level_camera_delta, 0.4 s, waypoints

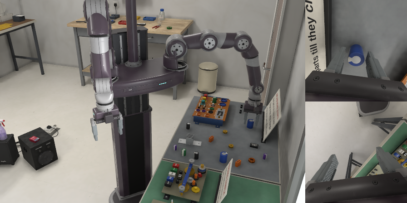R -194 693 1009, 0 100 0, 91 0 40, 94. L 544 904 1414, 0 100 0, -94 0 34, 51. Base. Camera 938, -1 47 88, 100 1 0

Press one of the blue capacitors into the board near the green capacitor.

R500500500500500500500 L501501500500500500449 B500500500
